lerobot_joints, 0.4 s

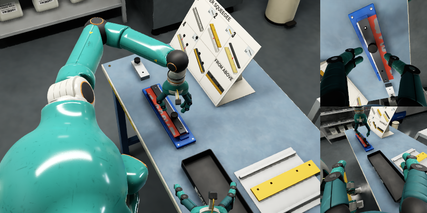R joints 30 31 -3 143 76 -82 80, 335 -46 242, 24 86 -45, 96 -26 2, 126, tips 0 -75 146, 12 74 147, -12 74 147. L joints 37 83 -28 122 -96 90 -144, 358 356 102, -1 1 -100, -98 18 1, 49, tips 0 34 146, 12 -32 147, -12 -32 146. Torso joints 472. Base. Camera 114 -440 1120, 15 62 -77, 97 -23 1
{"right_j1.pos": 29.6, "right_j2.pos": 31.5, "right_j3.pos": -3.1, "right_j4.pos": 143.0, "right_j5.pos": 76.3, "right_j6.pos": -82.0, "right_j7.pos": 79.9, "right_grip.pos": 100, "right_thumb_x.pos": 0.0, "right_thumb_y.pos": -74.9, "right_thumb_z.pos": 145.6, "right_index_x.pos": 11.5, "right_index_y.pos": 73.6, "right_index_z.pos": 146.7, "right_middle_x.pos": -11.5, "right_middle_y.pos": 73.6, "right_middle_z.pos": 146.7, "left_j1.pos": 37.3, "left_j2.pos": 83.3, "left_j3.pos": -28.2, "left_j4.pos": 122.3, "left_j5.pos": -95.9, "left_j6.pos": 90.4, "left_j7.pos": -144.3, "left_grip.pos": 39, "left_thumb_x.pos": 0.0, "left_thumb_y.pos": 33.7, "left_thumb_z.pos": 145.7, "left_index_x.pos": 11.5, "left_index_y.pos": -32.4, "left_index_z.pos": 146.8, "left_middle_x.pos": -11.5, "left_middle_y.pos": -32.5, "left_middle_z.pos": 146.4, "t1.pos": 472.4, "forward.pos": 0.0, "left.pos": 0.0, "turn_left.pos": 0.0}

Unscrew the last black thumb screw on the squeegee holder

{"right_j1.pos": 29.5, "right_j2.pos": 31.5, "right_j3.pos": -3.1, "right_j4.pos": 143.0, "right_j5.pos": 76.3, "right_j6.pos": -82.0, "right_j7.pos": 79.8, "right_grip.pos": 100, "right_thumb_x.pos": 0.0, "right_thumb_y.pos": -74.9, "right_thumb_z.pos": 145.6, "right_index_x.pos": 11.5, "right_index_y.pos": 73.6, "right_index_z.pos": 146.8, "right_middle_x.pos": -11.5, "right_middle_y.pos": 73.6, "right_middle_z.pos": 146.8, "left_j1.pos": 36.4, "left_j2.pos": 80.9, "left_j3.pos": -31.8, "left_j4.pos": 121.3, "left_j5.pos": -100.2, "left_j6.pos": 87.7, "left_j7.pos": -163.2, "left_grip.pos": 39, "left_thumb_x.pos": 0.0, "left_thumb_y.pos": 34.2, "left_thumb_z.pos": 145.6, "left_index_x.pos": 11.5, "left_index_y.pos": -33.3, "left_index_z.pos": 146.7, "left_middle_x.pos": -11.5, "left_middle_y.pos": -32.5, "left_middle_z.pos": 146.3, "t1.pos": 472.4, "forward.pos": 0.0, "left.pos": 0.0, "turn_left.pos": 0.0}
